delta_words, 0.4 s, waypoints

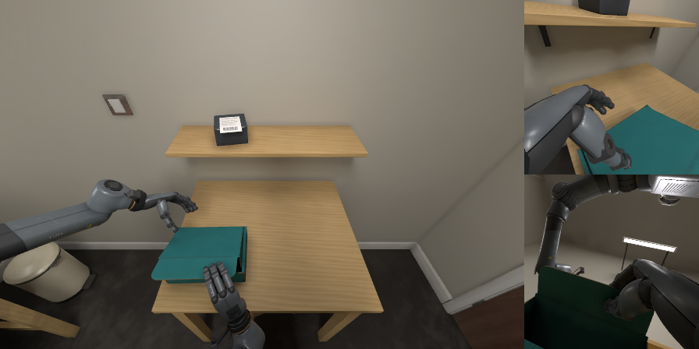R -147 580 231, -51 -14 85, 0 -99 -16, 0, tips 17 40 124, 24 58 125, 6 54 125, -13 53 121. L -265 553 398, 58 75 -31, -30 -16 -94, 83, tips 17 3 123, 28 -96 125, 6 -96 125, -17 -96 121. Base. Head 0 42. Camera 1521, 0 67 74, 100 0 0

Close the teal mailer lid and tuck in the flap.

R away 1 tipaway 0 open 1t499504499i499493498m500496498r500500500 L right 83 down 39 away 29 tipnear 20 ccw 3 tipleft 5 open 1t500500500i500500500m500500500r500500500 B500500500 E499500
